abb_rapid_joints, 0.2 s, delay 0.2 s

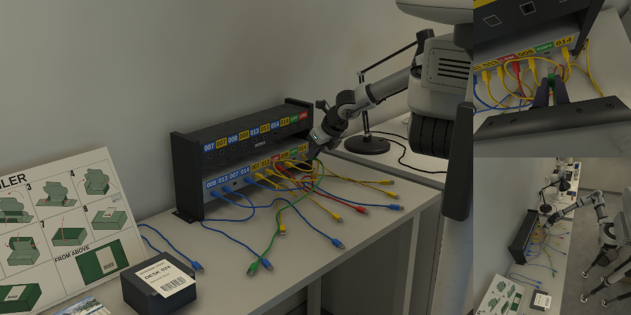R joints 79 107 -117 110 -112 31 -131, 763 -250 876, 57 -3 -82, -4 -100 1, 13. Torso joints 665. Camera -183 848 1457, 71 -60 -38, -65 -76 -3
MoveAbsJ [79.3,107.5,-117.1,109.8,-111.7,31.0,-131.3], vmax, fine, tool0;
g_MoveTo 13.0;
Set_torso [664.5];

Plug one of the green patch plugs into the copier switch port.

MoveAbsJ [76.3,105.2,-117.1,104.2,-106.4,30.1,-139.7], vmax, fine, tool0;
g_MoveTo 0.0;
